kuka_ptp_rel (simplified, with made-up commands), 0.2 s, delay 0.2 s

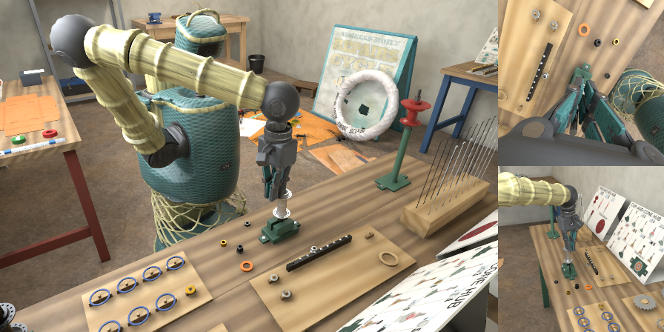R joints 160 28 31 104 -36 -74 126, 656 -194 162, 1 0 -100, -100 0 -1, 5. Torso joints 274. Base. Camera 1081 -671 622, -63 57 -52, 67 74 0

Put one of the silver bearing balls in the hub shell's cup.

GRIP(20.2)
